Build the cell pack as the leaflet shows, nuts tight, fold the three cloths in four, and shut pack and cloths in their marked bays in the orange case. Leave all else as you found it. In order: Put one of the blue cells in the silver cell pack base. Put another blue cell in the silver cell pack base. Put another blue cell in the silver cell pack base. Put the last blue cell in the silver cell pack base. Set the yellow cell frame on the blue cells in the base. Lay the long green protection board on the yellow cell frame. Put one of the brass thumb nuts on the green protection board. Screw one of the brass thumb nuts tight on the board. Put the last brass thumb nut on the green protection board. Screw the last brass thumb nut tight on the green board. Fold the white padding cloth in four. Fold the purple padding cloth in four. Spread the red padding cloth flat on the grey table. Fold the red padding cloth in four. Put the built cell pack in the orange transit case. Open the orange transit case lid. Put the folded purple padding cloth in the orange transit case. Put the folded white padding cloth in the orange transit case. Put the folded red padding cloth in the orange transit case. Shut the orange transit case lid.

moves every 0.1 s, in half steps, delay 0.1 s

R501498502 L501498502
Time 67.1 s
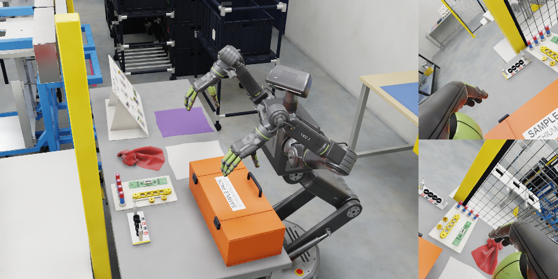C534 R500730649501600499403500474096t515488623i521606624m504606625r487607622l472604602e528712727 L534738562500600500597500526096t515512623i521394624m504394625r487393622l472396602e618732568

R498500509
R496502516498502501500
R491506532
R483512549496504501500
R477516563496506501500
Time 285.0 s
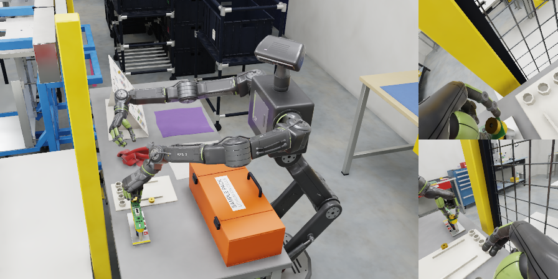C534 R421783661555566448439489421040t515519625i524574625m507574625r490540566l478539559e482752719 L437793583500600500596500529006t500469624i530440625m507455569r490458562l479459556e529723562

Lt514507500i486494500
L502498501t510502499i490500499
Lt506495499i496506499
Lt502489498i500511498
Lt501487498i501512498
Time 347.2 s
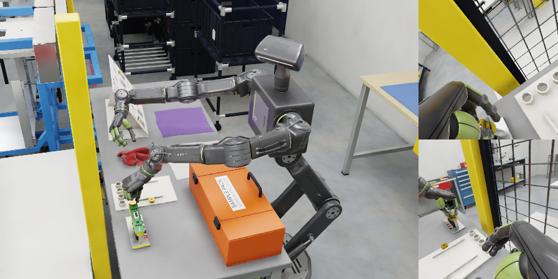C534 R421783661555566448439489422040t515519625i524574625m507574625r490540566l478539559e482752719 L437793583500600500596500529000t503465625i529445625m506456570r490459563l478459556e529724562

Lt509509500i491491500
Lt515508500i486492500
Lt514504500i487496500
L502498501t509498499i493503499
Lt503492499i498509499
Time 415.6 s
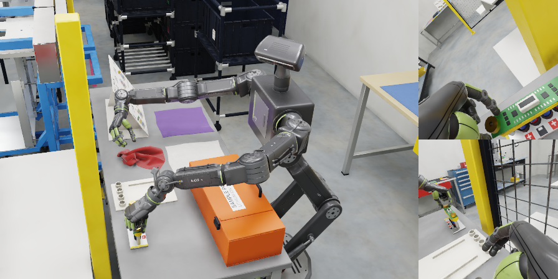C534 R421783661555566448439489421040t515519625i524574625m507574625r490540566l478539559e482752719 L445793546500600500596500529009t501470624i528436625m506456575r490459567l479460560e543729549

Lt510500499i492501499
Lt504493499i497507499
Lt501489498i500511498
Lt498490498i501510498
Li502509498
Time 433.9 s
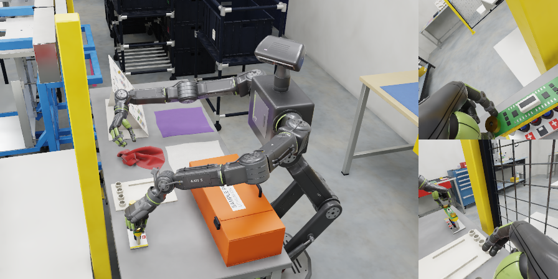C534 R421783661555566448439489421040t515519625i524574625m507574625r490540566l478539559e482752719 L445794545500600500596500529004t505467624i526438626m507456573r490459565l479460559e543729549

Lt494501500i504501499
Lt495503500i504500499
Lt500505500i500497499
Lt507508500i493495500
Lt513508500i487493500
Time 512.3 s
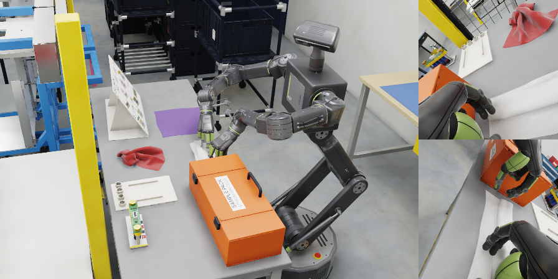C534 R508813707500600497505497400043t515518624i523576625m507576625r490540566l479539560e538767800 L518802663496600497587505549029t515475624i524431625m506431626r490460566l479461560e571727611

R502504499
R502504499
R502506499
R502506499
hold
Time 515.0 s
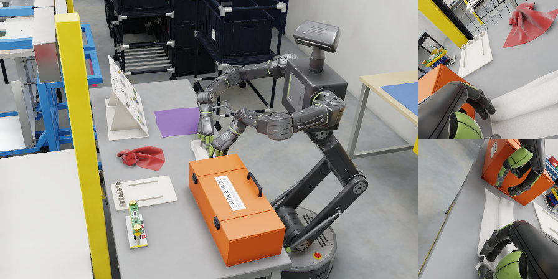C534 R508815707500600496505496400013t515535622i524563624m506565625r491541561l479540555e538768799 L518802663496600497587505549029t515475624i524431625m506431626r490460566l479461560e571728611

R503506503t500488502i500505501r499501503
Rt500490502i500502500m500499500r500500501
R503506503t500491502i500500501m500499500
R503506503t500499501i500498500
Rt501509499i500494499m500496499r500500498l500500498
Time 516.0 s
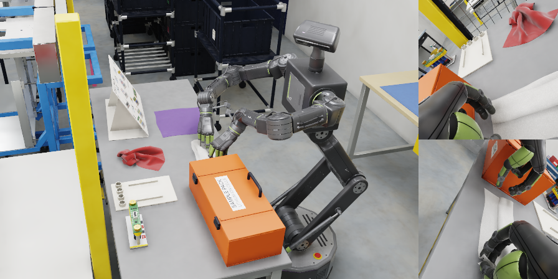C534 R508815707500600497505497400000t516544620i523559623m506558622r491540563l479540557e538768799 L518802663496600497587505549029t515475624i524431625m506431626r490460566l479461560e571728611

R502502501t500500501i500498500m500499501r500500497l500500498
R502504501t500498502l500500498
Rt500496502i500499501m500500501r500501497l500501498
Rt500495502i500500501m500501501l500501498
R502506501r499502499l500501499
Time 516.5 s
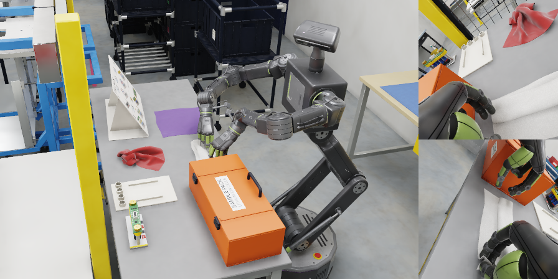C534 R508815707500600496505496400001t516542622i523558624m506557623r491540559l479540553e538768799 L518802663496600497587505549029t515475624i524431625m506431626r490460566l479461560e571728611

Rt500496501i500501500r499501501l500500501
R503506503t499494502i501503501m500502501r500499502l500500502
Rt499493502r500499506l500499503
Rm500502501r500499504l501497504
Rt500498501i500501500m500499500r500500506l501498505
R503506503t501506498i499497499m500496498r500500501l500500502
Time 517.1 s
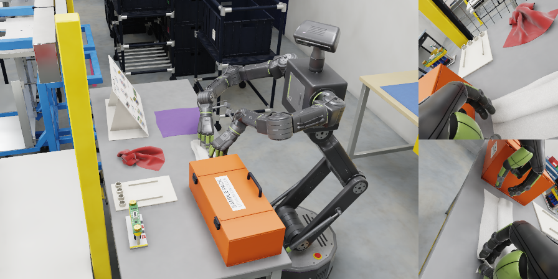C534 R508815707500600496505496400005t515539623i523559625m506559625r490540562l478540556e538768799 L518802663496600497587505549029t515475624i524431625m506431626r490460566l479461560e571728611

R503504503t501513495i499494498m500493497r500501498l500501499
R502504501t502514495i499493498m499493497r500500497l501500497
Rr500500497l501501498
R502504501r500500497l501501498
Rt501511496i499494498m500494498l500500498
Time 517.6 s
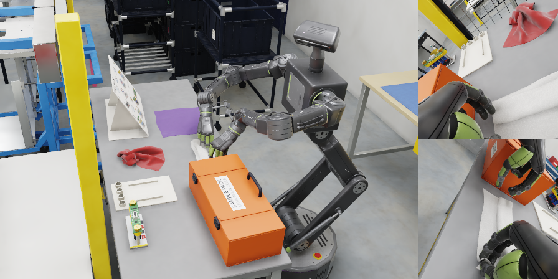C534 R508815707500600497505497400000t516543622i523556624m506556623r490540562l479539556e538768799 L518802663496600497587505549029t515475624i524431625m506431626r490460566l479461560e571728611

Rr500500497l500500498
Rl500500498
R502506501t501512495r500501498l500501498
Rr500501498l500501498
hold
Rr499501499l500501499
hold
R504504501r499502499
hold
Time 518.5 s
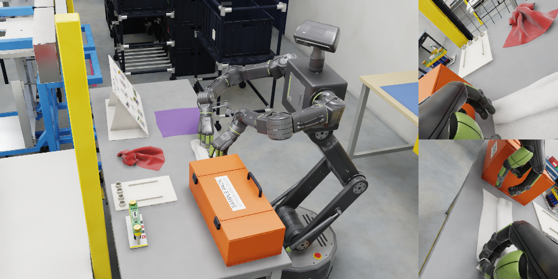C534 R508815707500600496505496400000t516543622i523556624m506555624r490542556l478542551e538768799 L518802663496600497587505549029t515475624i524431625m506431626r490460566l479461560e571728611

hold
hold
L503498503500508500500
L504498507500516500500t500501500i500499500m500499499
R502502501 L505498509500522500500e508492491
L507498510500526500500t500502500i500498500m500498500e511490488
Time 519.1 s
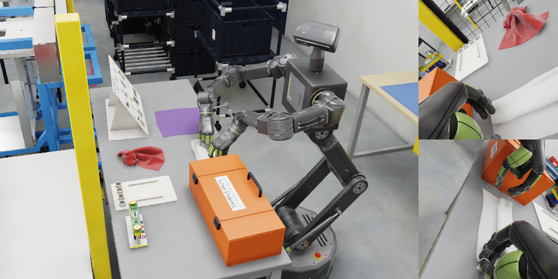C534 R508815707500600496505496400000t516543622i523556624m506555624r490543556l478542551e538768799 L518802664496600498591505542030t515476624i524431625m506430625r490460566l479461560e572728610

R503500503i499493498 L508498512502528499500
R504498505 L508498512502528499500t500502500i500498500m500498500
R504496505m500494497 L506496513500530500500i500499500m500499500
R502496506 L506496513500530500500t500502500i500499500m500499500
R502496506m500493497 L508498512500528500500i500499500m500499500
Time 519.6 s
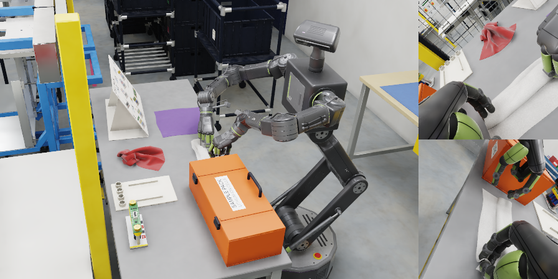C534 R508815708500600497505497400000t516543622i523556624m506555624r490543556l478542551e538768800 L520802667496600499599504516035t515478624i524428625m506428625r490460566l479461560e575726606

R502496508 L507498510502528499500t500502500i500498500m500498500
R503496510 L508498512502530499500e512494490
R503496510t501513495 L508498512500530500500e510490493
R503496510 L505498511501528502500e510492493
R501496510 L505498509502528501500t500501500i500499500m500499500
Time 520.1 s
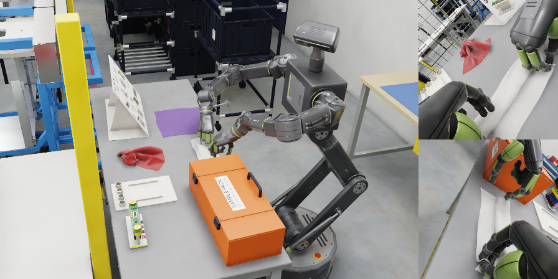C534 R508815710500600497505497400000t516543622i523556624m507555624r490543556l478542551e539767802 L521802671497600500599503488039t515480624i524426625m506426625r490460566l479461560e578725604

R500496508i499493497 L505500509502528499500
R502498508 L504504505500528500500
R503498510 L503504503500528500500
R503498510 L503502503501530502500
R503498510 L504502505501530502500
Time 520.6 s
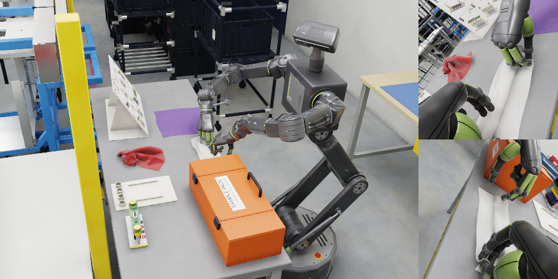C534 R508814713500600497505497400000t516543622i524555624m507555624r490543556l478542551e540767804 L522803672497600501592503461040t514481624i524425625m506425625r490460566l479461560e581723602

R501498510 L504504505500528500500t501501500
R501498510 L504504505500528500500e497498503
R501498510 L501504504500528500500e499506498
R503498510 L503504503502528499500e498504501
R503498510 L504504505501530502500t500501500i500499500m500499500e498504501
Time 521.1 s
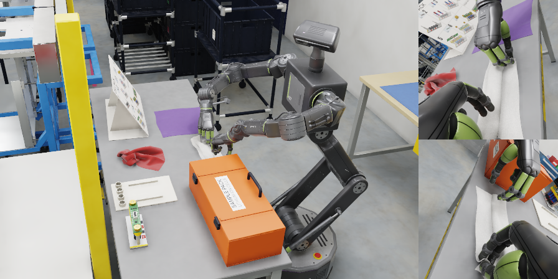C534 R508814715500600497505497400000t516543622i524555624m507555624r490543556l478542551e541767806 L522804674498600502578503437041t515481624i524425625m506425625r490460566l479461560e581722602

R502496508 L504502505501530502500e496510501
R502498506 L503504503500528500500i500499500m500499500e499522496
R502498506 L501504502500528500500
L503506503501528502500
R503498503 L504504505501524502500
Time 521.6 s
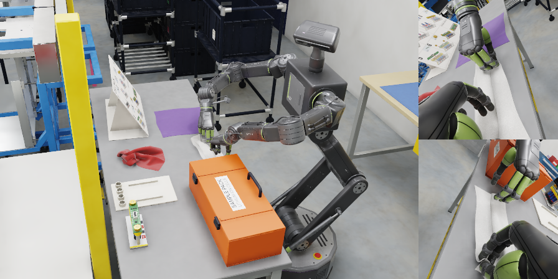C534 R508814717500600497505497400000t516543622i524555624m507555624r490543556l478542551e542766808 L523806675499600503558503418043t515482624i524424625m506424625r490460566l479461560e581726601

L503502503500518500500
L502498501500510500500
L502498501
hold
hold
L510500505498492501500
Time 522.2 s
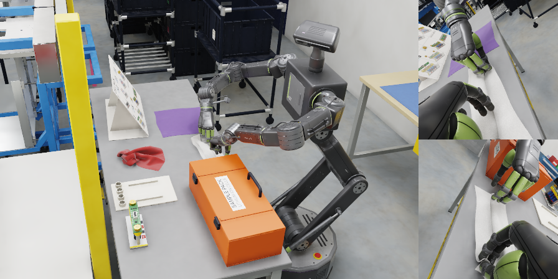C534 R508814718500600497505497400000t516543622i524555624m507555624r490543556l478542551e542766808 L523807676499600503548504412043t515482624i524424625m506424625r490460566l479461560e581731601

L519504509498484501500
L525504513500480500500
L527506515502480499500e497492505
L522510512502486499500
L514514506500492500500
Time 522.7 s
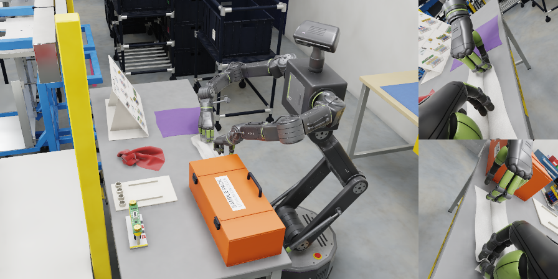C534 R508814718500600497505497400000t516543622i524555624m507555624r490543556l478542551e542766808 L527808678498600503560503420043t515482624i524424625m506424625r490460566l479461560e580726602

L507508502
hold
hold
L502502501
L502508501
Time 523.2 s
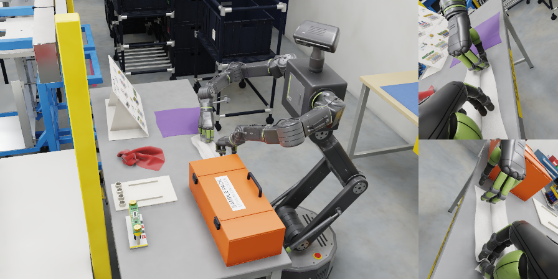C534 R508814718500600497505497400000t516543622i524555624m507555624r490543556l478542551e542766808 L529810679498600503563503422043t515482624i524424625m506424625r490460566l479461560e580728601

L502510501
L502508499
L502504499
L502504499
L502504501
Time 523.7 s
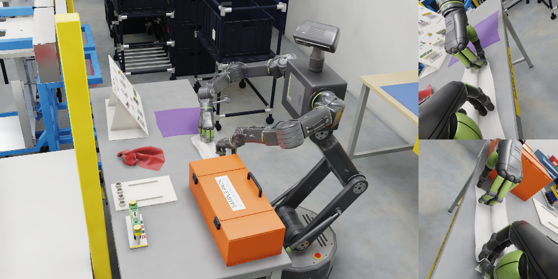C534 R508814718500600497505497400000t516543622i524555624m507555624r490543556l478542551e542766808 L529813679498600503562503422043t515482624i524424625m506424625r490460566l479461560e580730602

L502504501
L502504499
L502506499
L502506501t500497500i500502500m500502500l500500499
Lt500491499i499505499m500505499r500500498l500500498
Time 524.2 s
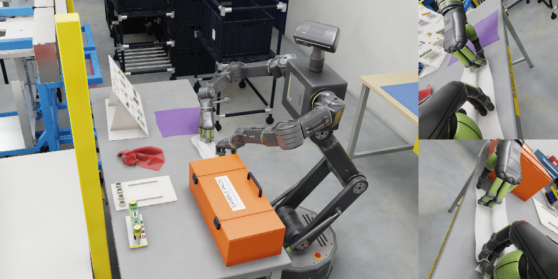C534 R508814718500600497505497400000t516543622i524555624m507555624r490543556l478542551e542766808 L528814679498600503562503422043t515483624i524424625m506424625r490460566l479461560e580731602

L501504502t501485498i499507499m500507498r500500497l501500497
Lt502480496i499509498m500509497r500500497
L501504502t501487497i500506499m500506498r500500497l501499497
L501502502t501490498i500507499m500506499r500500497
L501502502m500504500r500500497l500500498
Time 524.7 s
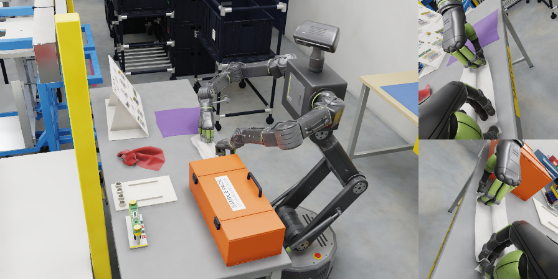C534 R508814718500600497505497400000t516543622i524555624m507555624r490543556l478542551e542766808 L528814679498600503562503422014t516464621i523434624m506434623r490460562l479460556e579732602

Lt500499501i500503500r500500497l500500498
L502504501m500501501l500500498
L502504501t499504502i500501501r500499497l500499498
L502504501t499504502i500500501r500500499l500500499
Lt499507502i501498501m500498501r500500502l500500502
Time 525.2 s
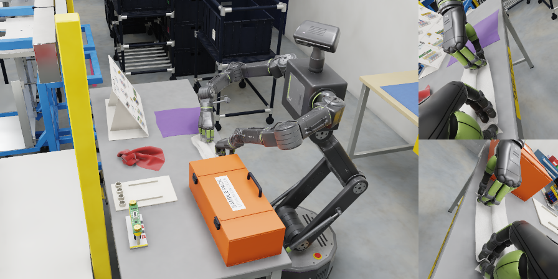C534 R508814718500600497505497400000t516543622i524555624m507555624r490543556l478542551e542766808 L527814680498600503562504422009t516462622i523439624m506438623r490459558l479460553e578732603

L500504500t499508502i501496501m500497501r500501504l501501506
L500506500t499509503m500497502r500500507l500501505
L502506499t499503502i500498501m500500501l500501504
L502506499t500494499i499503500m500504499r500499501l500499500
L502506499t501487496i499508498m500508497r500500497l501500497
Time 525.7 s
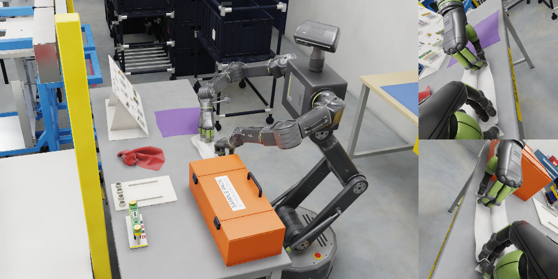C534 R508814718500600497505497400000t516543622i524555624m507555624r490543556l478542551e542766808 L527814681498600503562504422014t516465623i523436625m506436625r490460565l479461559e578732603

L500504500t501485495i499509498m500508497l501499497
Lm500506498r500500497
L502504501i499505499r500500497l500500498
L502504501t501492497i499505498m499504499l500500498
L500504500t501491497i500505499m499505499r500500497l500500498
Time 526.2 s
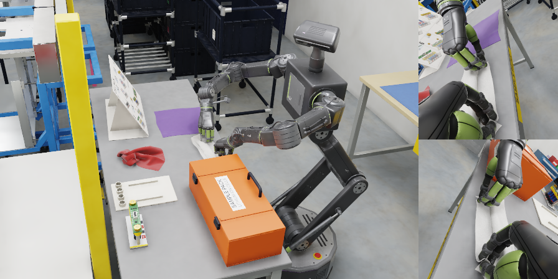C534 R508814718500600497505497400000t516543622i524555624m507555624r490543556l478542551e542766808 L527814681498600503562504422000t515456621i523442624m506442623r491460560l479460555e577732603

L500504500l500499498
L501504502i499506499r499499498l500499498
Lt501490496i499506498m500506498l500499498
L501504502t501489496i499506498
L501504502r500499499l500499499
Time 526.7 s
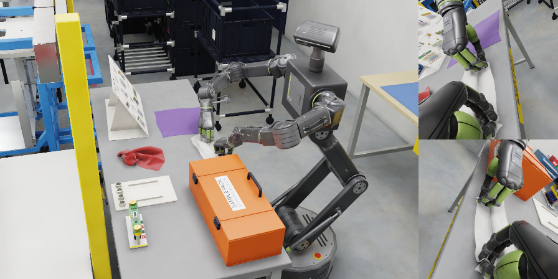C534 R508814718500600497505497400000t516543622i524555624m507555624r490543556l478542551e542766808 L526814682498600503562504422000t516456621i523443624m506444623r490459557l478459552e577732604

Li499506498
L502504501r500498499
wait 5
R502492499 L502498499
R502486499 L502492499
R501478498 L499480498i499507498m500506498
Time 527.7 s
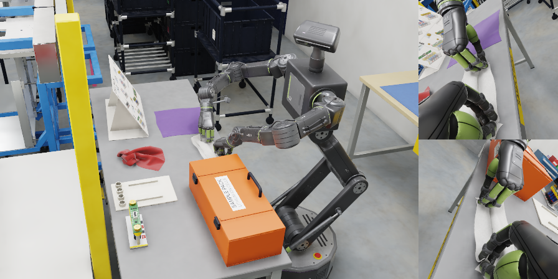C534 R508814717500600497505497400000t516543622i524555624m507555624r490543556l478542551e542766808 L526814682498600503563504422000t516456622i523443624m506443624r490457556l478458551e577732604

R503470497 L498468499t501488495
R503466497 L497464497m500507497
R503466497500502500500 L496464495i499507497
R503466497500504500500 L494464495
R501466498502506499500 L493464496m499507497
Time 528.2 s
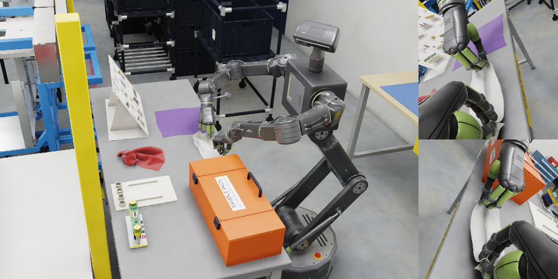C534 R508807717500600497504497400000t516543622i524555624m507555624r490543556l478542551e541764808 L525807681498600503562503422000t516456622i523444625m506444624r490457556l478458551e578727604

R502466499502506499500 L492464494498500499500
R503466497502506501500 L494466494
R503464497502506501500 L494466495e504480501
R504466499502506499500 L493466496
R502466499500506500500 L493466496499500498500
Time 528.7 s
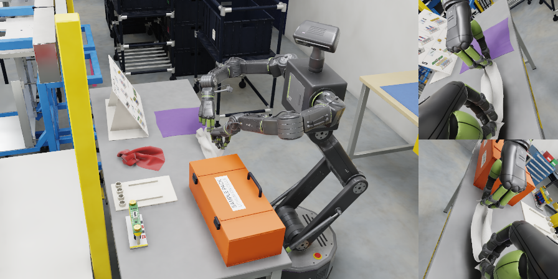C534 R508797716500600499498499400000t516543622i524555624m507555624r490543556l478542551e539760808 L522797680499600502562502422000t516456622i524444624m506444624r490457556l478458551e579721604

R501466498500506500500 L493466496
R501466498502506499500 L492466494498500499500
R503466497502506499500 L494464494
R504466499 L494464495
R504466499502504501500e493478498 L494466495
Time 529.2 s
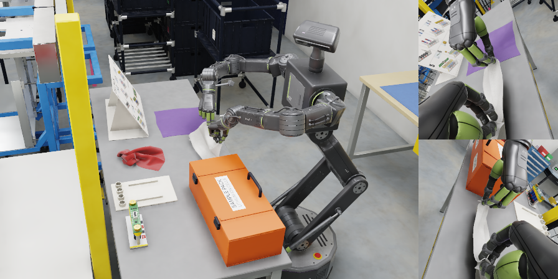C534 R508789716500600499492499400000t516543622i524555624m507555624r490543556l478542551e538756807 L520788678500600500562500422000t516456622i524444624m506444624r490457556l478458551e581718603

R502464499 L495466497
R502466499500502500500 L498464499
R502466499 L501464498498500499500
R502466501 L502464499e502482506
R502464501 L502464501500500500500e504480505
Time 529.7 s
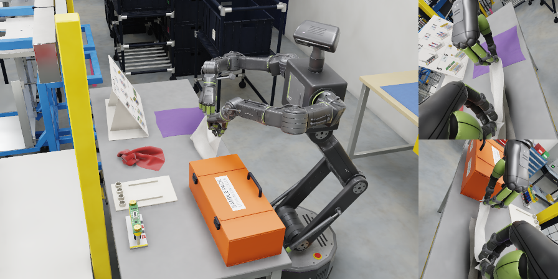C534 R509780716500600500490500400000t516543622i524555624m507555624r490543556l478542551e536751807 L519779677500600500562500422000t516456622i524444624m506444624r490457556l478458551e582715603

R502466499 L502464499
R502466499500502500500 L502462499
R502466499 L500464500
R502466499 L502464499
R502466499 L502464501
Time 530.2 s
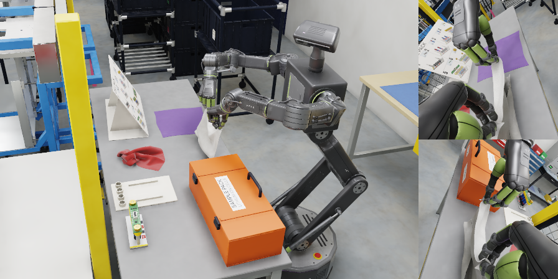C534 R509770716500600500489500401000t516543622i524555624m507555624r490543556l478542551e535748806 L518769678500600500562499422000t516456622i524444624m506444624r490457556l478458551e584711604

R502466501500502500500 L502464499
R502464501 L502464499
R502466499 L502464499
R502466499 L502462501
R502466499500502500500 L502464501e500484508
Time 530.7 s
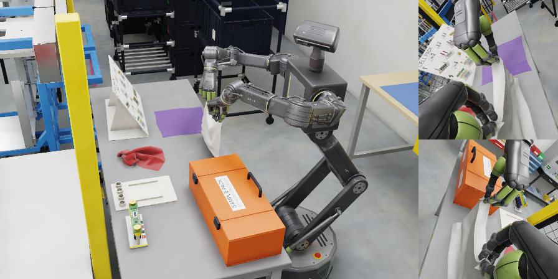C534 R508761716500600500489500401000t516543622i524555624m507555624r490543556l478542551e534744804 L518760678500600500562499422000t516456622i524444624m506444624r490457556l478458551e585708604

R502468499 L502466499e504484505
R502476501 L502474499
R502484501 L502482501
R502490499
hold
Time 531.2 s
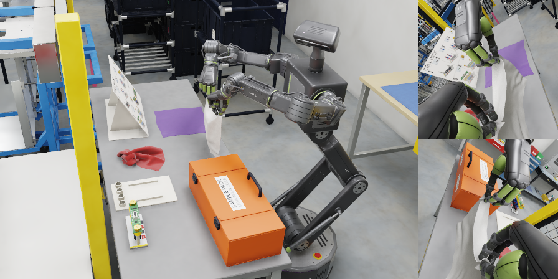C534 R509755716501600500488500401000t516543622i524555624m507555624r490543556l478542551e533740803 L519753678500600500562499422000t516456622i524444624m506444624r490457556l478458551e586705605

L502498499
hold
hold
hold
R504500499
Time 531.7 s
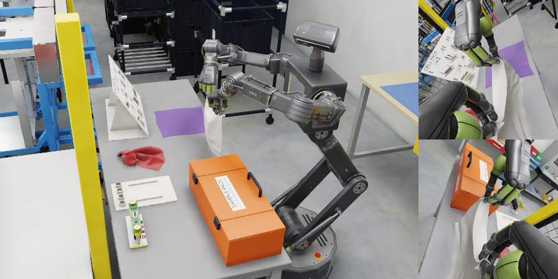C534 R508754716501600500488500401000t516543622i524555624m507555624r490543556l478542551e533740802 L518752678501600500562499422000t516456622i524444624m506444624r490457556l478458551e586705605

hold
hold
hold
R502498501
hold
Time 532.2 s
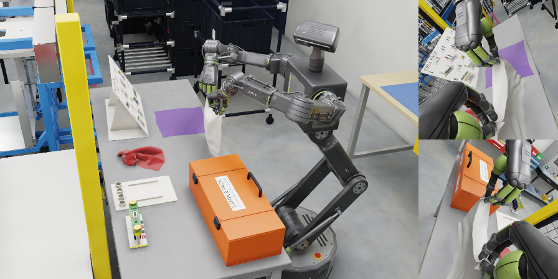C534 R509755716501600500488500401000t516543622i524555624m507555624r490543556l478542551e533740802 L518752678500600500562499422000t516456622i524444624m506444624r490457556l478458551e586705605

hold
hold
hold
hold
hold
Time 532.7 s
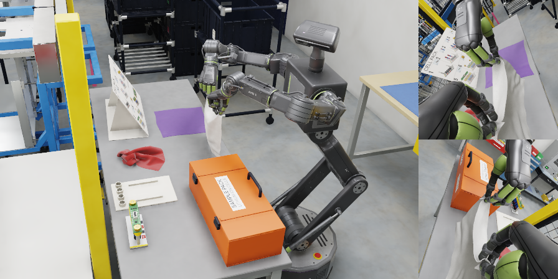C534 R509755716501600500488500401000t516543622i524555624m507555624r490543556l478542551e533740803 L518752678500600500562499422000t516456622i524444624m506444624r490457556l478458551e586705605

hold
hold
hold
hold
hold
